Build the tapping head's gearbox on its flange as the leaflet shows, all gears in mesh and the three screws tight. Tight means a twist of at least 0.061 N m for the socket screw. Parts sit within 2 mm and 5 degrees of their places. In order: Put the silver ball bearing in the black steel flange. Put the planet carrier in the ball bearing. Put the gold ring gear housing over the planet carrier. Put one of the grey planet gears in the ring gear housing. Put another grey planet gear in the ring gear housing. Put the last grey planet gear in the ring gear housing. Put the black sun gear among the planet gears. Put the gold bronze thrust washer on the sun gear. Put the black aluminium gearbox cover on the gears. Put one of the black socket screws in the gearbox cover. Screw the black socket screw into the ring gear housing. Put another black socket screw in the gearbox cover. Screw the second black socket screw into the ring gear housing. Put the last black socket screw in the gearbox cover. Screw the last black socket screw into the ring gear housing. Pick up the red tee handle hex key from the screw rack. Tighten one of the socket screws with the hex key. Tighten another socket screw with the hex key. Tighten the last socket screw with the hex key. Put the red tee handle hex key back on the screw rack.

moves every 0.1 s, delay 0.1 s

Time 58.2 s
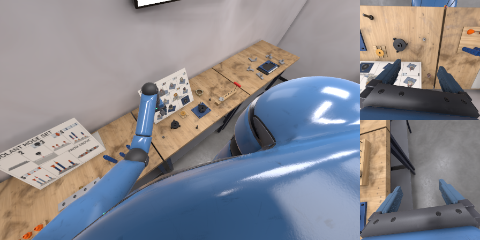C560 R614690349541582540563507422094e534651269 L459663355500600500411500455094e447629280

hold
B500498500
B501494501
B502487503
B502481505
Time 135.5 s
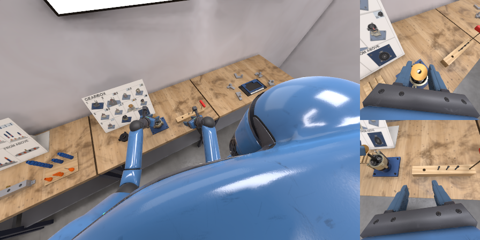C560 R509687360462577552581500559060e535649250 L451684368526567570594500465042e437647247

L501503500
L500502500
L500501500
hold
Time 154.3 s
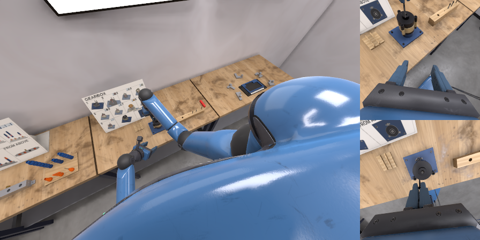C560 R449678359500600500592500539007e502638303 L448687315529576558590500456060e441649202

R496506498500493500500
R499504500
R500502500
hold
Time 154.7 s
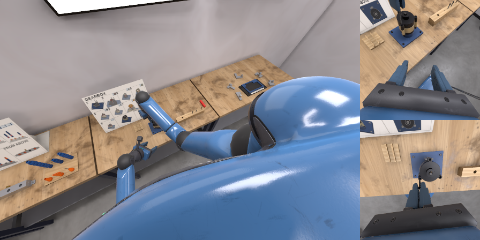C560 R445680358500600500585500553007e501638303 L448687315529576558590500456060e441649202

hold
hold
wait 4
R500503500
R500505500
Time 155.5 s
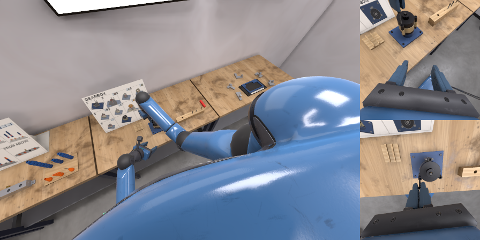C560 R445681358500600500585500553007e501638302 L448687315529576558590500456060e441649202

R500506500
R500506500
hold
hold
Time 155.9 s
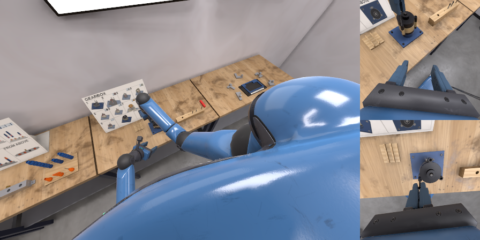C560 R445683358500600500585500553007e501638302 L448687315529576558590500456060e441649202

R501500500
hold
hold
hold
R499504500
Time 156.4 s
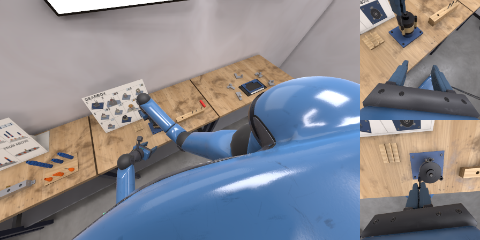C560 R445683358500600500585500553007e501638302 L448687315529576558590500456060e441649202

R499508499
R500511499
R500513500
R500514500
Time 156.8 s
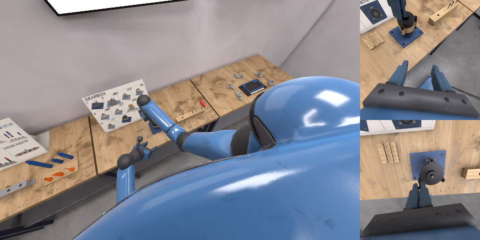C560 R445687358500600500585500553007e501638302 L448687315529576558590500456060e441649202

R501514500
R501512500
R500510500
hold
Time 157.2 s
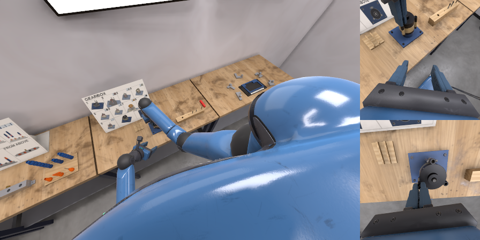C560 R445693358500600500585500553007e502639302 L448687315529576558590500456060e441649202

R500501500
hold
hold
R500501500500525500500
R500501500500550500500
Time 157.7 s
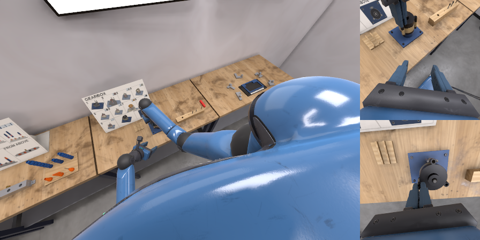C560 R445694358500600500585500553007e502639302 L448687315529576558590500456060e440649202

R500501500500558500500
R500501500500559500500
R499501500500560500500
R499500500500560500500
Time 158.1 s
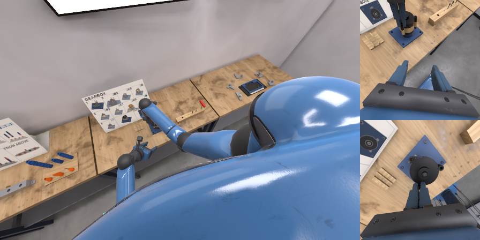C560 R445694358500600500599500486007e502639302 L448687315529576558590500456060e440649202

R499500500500559500500
R499500500500559500500
R499500500500559500500
R499500500501559500500
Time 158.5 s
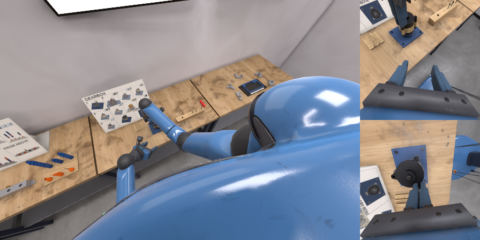C560 R445694358501600500541500409007e502639302 L448687315529576558590500456060e440649202

R499500500501559500500
R499500500500559501500
R499500500500559501500
R499500500500559500500
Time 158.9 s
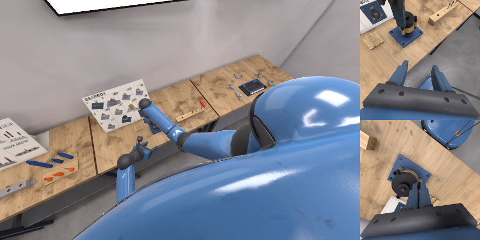C560 R445694358500600500454500411007e502639301 L448687315529576558590500456060e440649202

R499500500500558500500
R499500501500558500500
R499500501500559501500
R499500501501559501500
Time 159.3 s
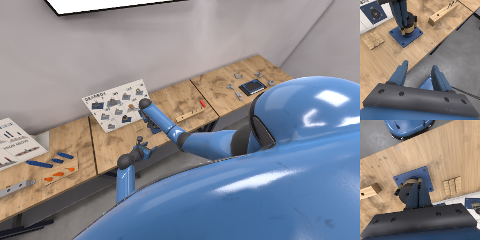C560 R445694358500600499402500481007e502639302 L448687315529576558590500456060e440649202

R499500501501559500500
R499500501500559500500
R499500501500559500500
R500500501500558500500
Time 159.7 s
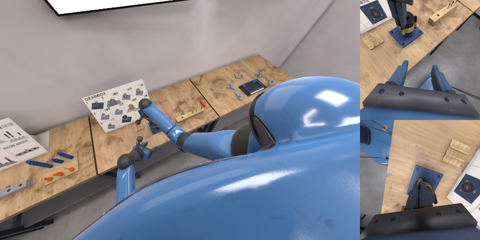C560 R445694358500600500424500565007e502639302 L448687315529576558590500456060e440649202

R500500501500558500500
R500500501500559500500
R500500500501559500500
R500500500501555500500
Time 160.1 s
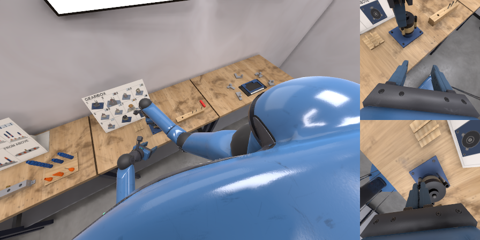C560 R445694358500600499503501600007e502639302 L448687315529576558590500456060e441649202

R500500500500534500500
R500500500500511500500
hold
hold
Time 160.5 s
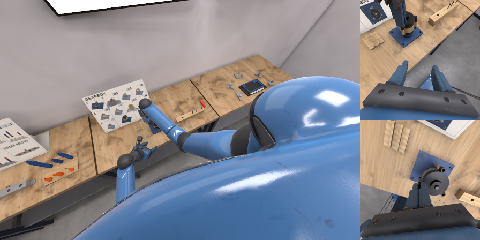C560 R445694358500600500553500585007e502639301 L448687315529576558590500456060e440649202

hold
hold
R500501500
hold
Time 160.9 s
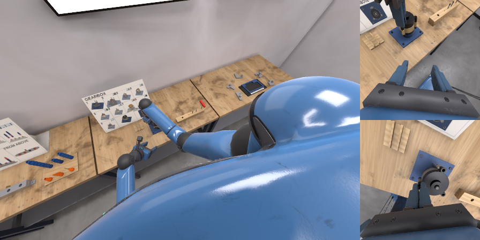C560 R445694358500600500553500585007e502639301 L448687315529576558590500456060e440649202

hold
R500501500500500500510
R500501500500500500507
hold
hold
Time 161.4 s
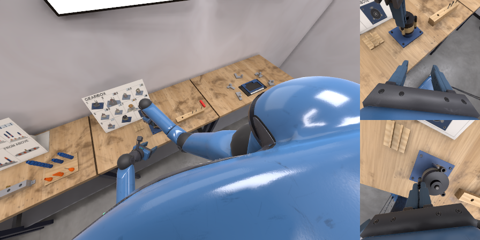C560 R445694358500600500553500585007e502639301 L448687315529576558590500456060e440649202

hold
hold
R500499499500487500500
R500499499500463500500
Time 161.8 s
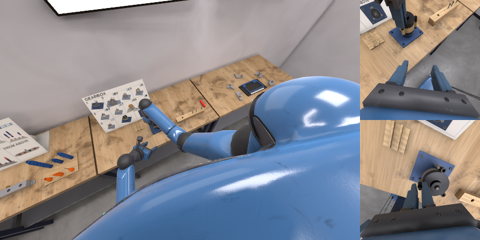C560 R445694358500600500553500585014e502639301 L448687315529576558590500456060e441649201

R500500500500447500500
R500500500500442500500
R500500500500441500500
R500500500500441500500
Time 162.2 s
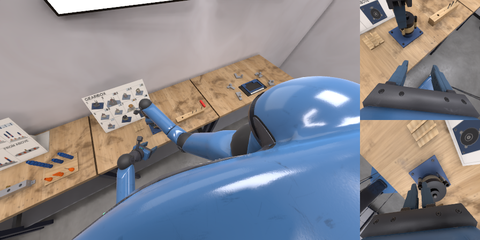C560 R445694358500600500485500599014e502639301 L448687315529576558590500456060e441649202

R500500500500442500500
R500499500500442500500
R501499500500441500500
R501499500500441500500
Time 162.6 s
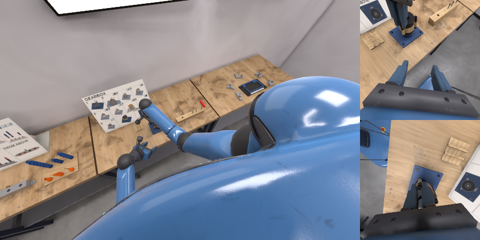C560 R445694358500600500414500550014e502639301 L448687315529576558590500456060e441649202

R500500500500442500500
R500500500500441499500
R500500500500441499500
R500499499500442500500
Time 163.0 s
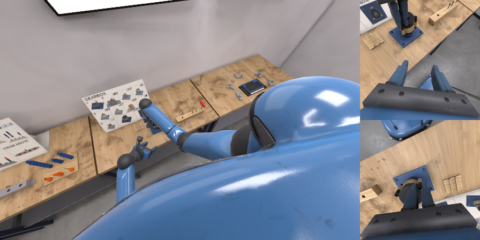C560 R445694358500600500403500475014e502639301 L448687315529576558590500456060e441649202

R500499499500442500500
R500500500500441500500
R500500500500441500500
R500500500500441500500
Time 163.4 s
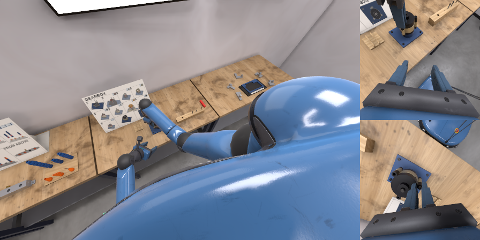C560 R445694358500600500470500405014e502639301 L448687315529576558590500456060e441649202

R500500500500441500500
R500499500500442500500
R500499500500442500500
R500500500500441500500
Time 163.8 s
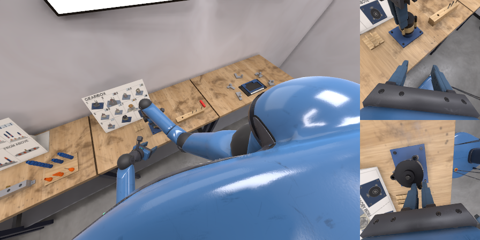C560 R445694358500600500556500417014e502639301 L448687315529576558590500456060e441649202

R500500500500441500500
R500499500500442500500
R500499500500441500500
R500500500500441500500
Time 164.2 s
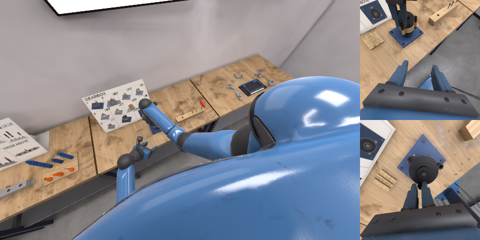C560 R445694358500600500600500492014e502639301 L448687315529576558590500456060e441649202

R500500500500455500486
R500500500500479500500
hold
hold
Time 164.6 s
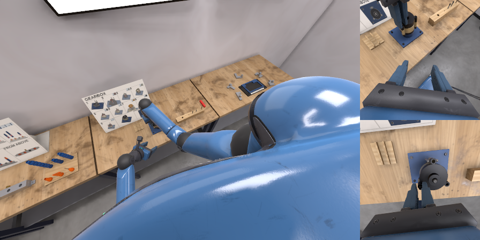C560 R445694358500600500585500553014e502639301 L448687315529576558590500456060e441649202

R500499500500500500500
R500499499
R500499499500513501500
R500499499500537501500
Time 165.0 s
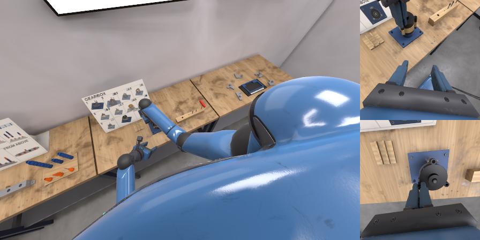C560 R445694358500600500585500553007e502639301 L448687315529576558590500456060e440649201

R500499499500553500500
R500499499500558500500
R500499499500559500500
R499499499500559500500
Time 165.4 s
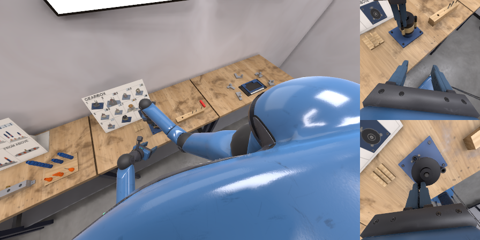C560 R445694358500600500599500485007e502639301 L448687315529576558590500456060e440649201

R499499499500558500500
R499499499500558500500
R499499499500559500500
R499499499500559500500
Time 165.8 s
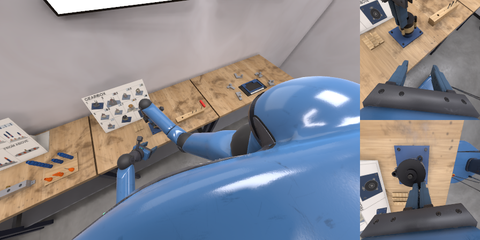C560 R445694358500600500550500414007e502639301 L448687315529576558590500456060e440649201

R499499500500559501500
R499499500500558501500
R499499500500558500500
R499499500500559500500
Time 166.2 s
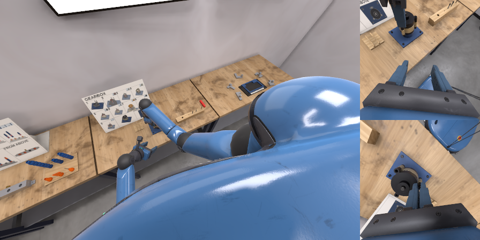C560 R445694358500600500464500407007e502639301 L448687315529576558590500456060e440649202

R499499500500559501500
R499499500500558501500
R499499500500559500500
R499499500500559500500
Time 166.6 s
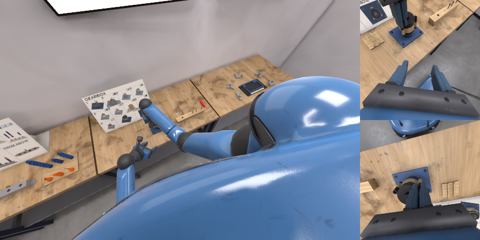C560 R445694357500600499405500470007e502639301 L448687315529576558590500456060e440649201

R499499501501558500500
R499499501501559500500
R500499501500559500500
R500499500500559500500
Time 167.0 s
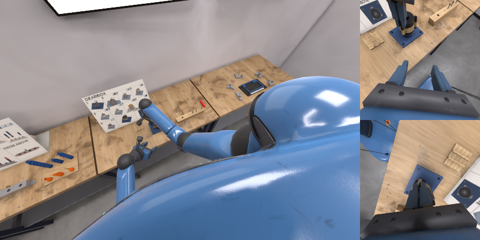C560 R445694358500600500417500556007e502639301 L448687315529576558590500456060e440649202

R500499500501559500500
R500499500501559500500
R500499500500559500500
R500499500500558500500
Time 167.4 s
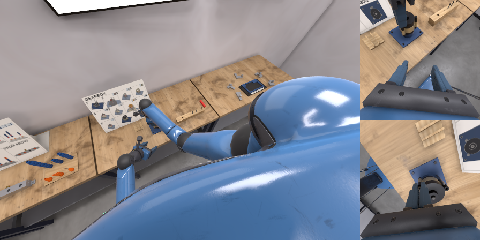C560 R445694357500600500492500600007e502639301 L448687315529576558590500456060e441649201

R500499500500545500500
R500499500500522500500
hold
hold
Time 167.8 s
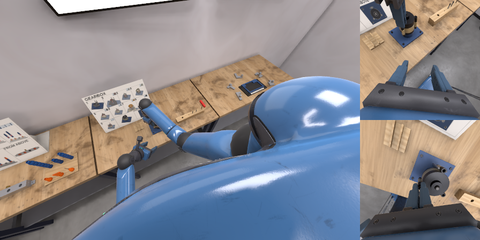C560 R445694358500600500553500585007e502639301 L448687315529576558590500456060e441649201

hold
hold
hold
R500498499
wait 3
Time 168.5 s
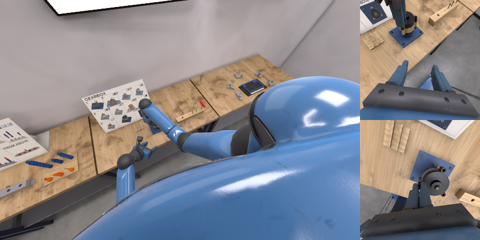C560 R445694357500600500553500585007e502639301 L448687315529576558590500456060e441649201

R500498499500500500510
R500498499500500500506
hold
hold
R501500500500496500500
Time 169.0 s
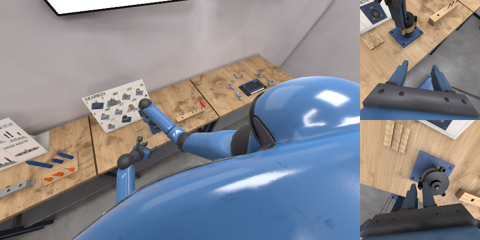C560 R445694357500600500553500585017e502639301 L448687315529576558590500456060e441649201

R500501500500475500500
R500501500500453500500
R500500500500444500500
R501499500500442500500
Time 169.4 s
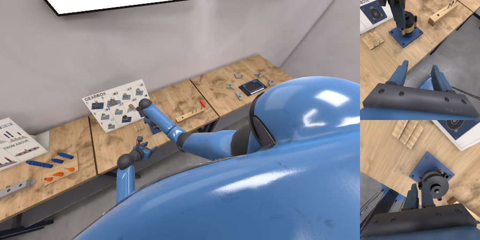C560 R445694358500600500518500598013e502639301 L448687315529576558590500456060e441649202

R500499500500441500500
R500500500500441500500
R500500500500441500500
R500500500500441500500
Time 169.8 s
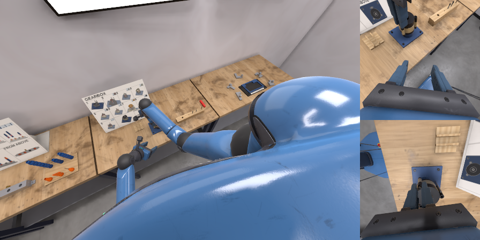C560 R445694358500600500435500576013e502639301 L448687315529576558590500456060e441649202

R500500500500441500500
R500500499500442500500
R501500499500442500500
R500499500500441500500
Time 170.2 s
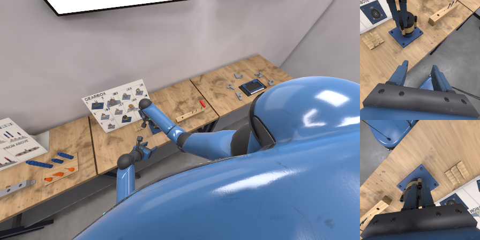C560 R445694357500600500400500497013e502639301 L448687315529576558590500456060e441649201

R500499500500441500500
R500500500500442500500
R500500500500442499500
R500499500500441499500
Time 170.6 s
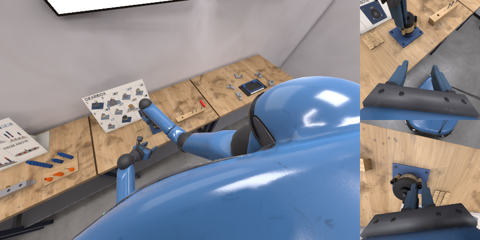C560 R445694357500600500440500420013e502639301 L448687315529576558590500456060e441649202

R500499500500441500500
R500500500500441500500
R501500500500441500500
R500500500500442500500
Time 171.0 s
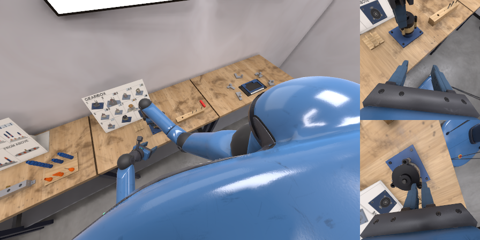C560 R445694358500600500514500401013e502639301 L448687315529576558590500456060e441649202

R500500500500442500500
R500499500500441500500
R500499500500441500500
R500500500500441500500
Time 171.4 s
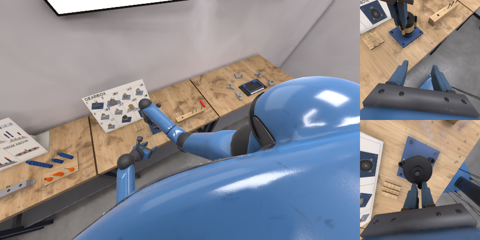C560 R445694358500600500586500449013e502639301 L448687315529576558590500456060e441649202

R500500500500441500500
R500500500500445500487
R500500500500466500500
hold
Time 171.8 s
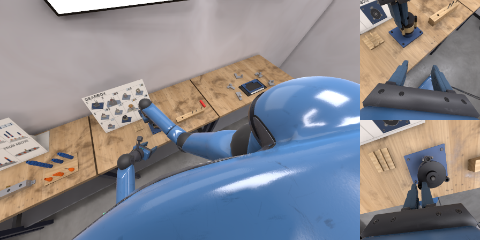C560 R445694358500600500590500544013e502639301 L448687315529576558590500456060e441649202

hold
hold
R500499499
R500499499500504500500
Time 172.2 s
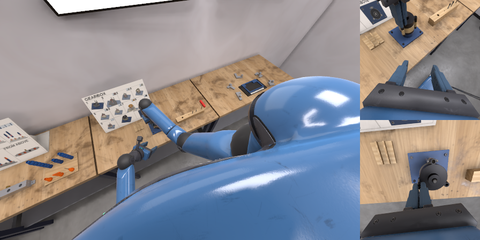C560 R445694358500600500585500553007e502639301 L448687315529576558590500456060e440649201

R500499499500524500500
R500499499500547501500
R500499499500557501500
R500499499500558500500
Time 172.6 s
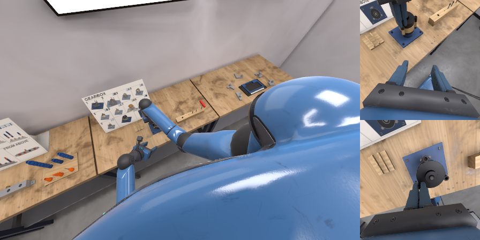C560 R445694358500600501598500518007e502639301 L448687315529576558590500456060e441649201

R500499499500558500500
R499499499499559500500
R499499499499559500500
R499499499500559500500
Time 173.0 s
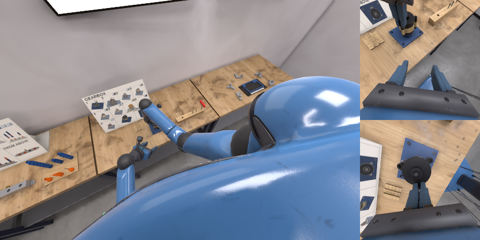C560 R445694358500600500576500435007e502639301 L448687315529576558590500456060e440649201

R499499499500559500500
R499499499500558500500
R499499499500558500500
R499499500500559500500
